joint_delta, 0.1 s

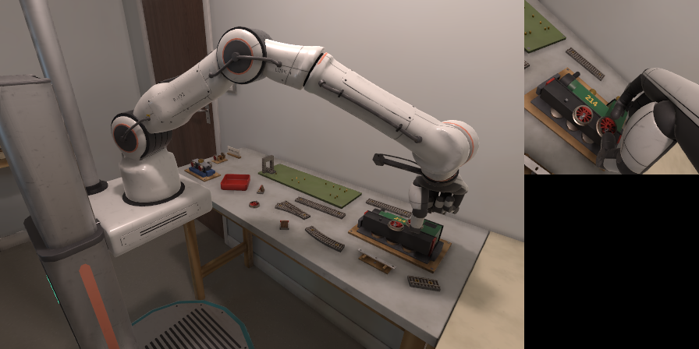R joints 66 53 65 25 67 -114, 478 -594 951, 2 -1 -100, 99 11 1, 16, tips 24 40 155, 25 90 157, 9 64 89, -14 61 80, -31 59 73. Torso joints 595. Camera -232 -722 1376, 65 63 -42, 69 -72 -2

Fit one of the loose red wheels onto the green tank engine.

R498504500505494499485t501512496i502488495m500500500r499499500l500500500
